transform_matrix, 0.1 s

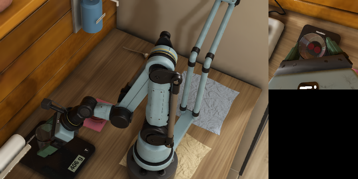R 312 123 63, 55 33 -77, 51 -86 0, 86. Camera -280 694 1206, 30 -59 -75, -87 -50 4
matrix: 0.663 0.505 0.553 0.312 0.386 -0.863 0.326 0.123 0.641 -0.002 -0.767 0.063; gripper: 0.086

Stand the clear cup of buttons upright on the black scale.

matrix: 0.663 0.505 0.553 0.312 0.386 -0.863 0.326 0.123 0.642 -0.002 -0.767 0.063; gripper: 0.094
